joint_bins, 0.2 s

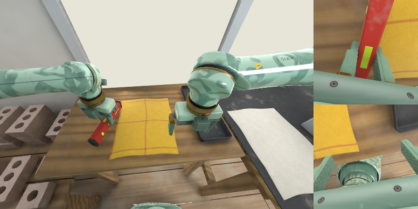R joints 116 34 -94 129 -115 104 -123, 386 -104 109, 1 -1 -100, 9 -100 1, 110. L joints 109 51 -98 122 122 -103 90, 450 207 61, 0 1 -100, -23 -97 -1, 24. Torso joints 207. Base. Camera 205 1 438, 67 1 -74, 1 -100 0

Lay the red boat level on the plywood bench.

128 128 128 128 128 128 128 255 130 97 125 114 127 135 160 1 128 128 128 128
